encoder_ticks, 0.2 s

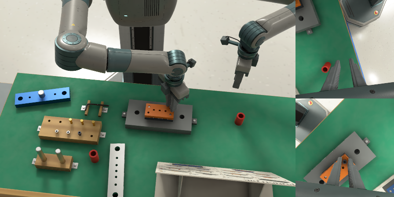R joints 100 2 -100 98 -81 79 -27, 506 110 932, 0 0 -100, 85 52 0, 19. L joints 111 71 -102 131 -80 92 -49, 435 367 987, 0 0 -100, -95 31 0, 28. Torso joints 665. Base. Camera 1268 0 2117, -56 1 -83, 2 100 0
3191,2075,909,3168,1123,2947,1741,19,3308,2858,889,3536,1134,3092,1493,28,665,0,0,2048

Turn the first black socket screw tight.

3172,2078,931,3168,1107,2970,1340,19,3308,2858,889,3536,1134,3092,1493,27,665,0,0,2048
